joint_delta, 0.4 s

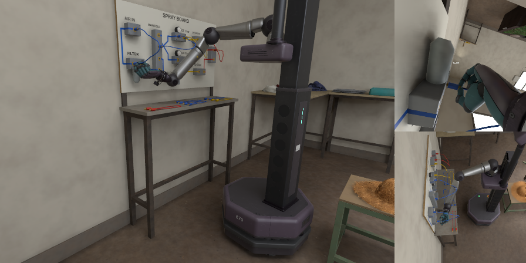R joints -23 96 31 53 104 70 42, 536 554 1029, 28 56 78, -28 82 -50, 0, tips 15 37 106, 19 52 108, 7 45 63, -10 43 56, -22 42 51. Torso joints 811. Base. Camera -669 1208 996, 71 -66 -25, -68 -74 2

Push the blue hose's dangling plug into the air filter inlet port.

R503506493461489500538500t505521486i504480485m500500500r500500499l500500500 B500500500
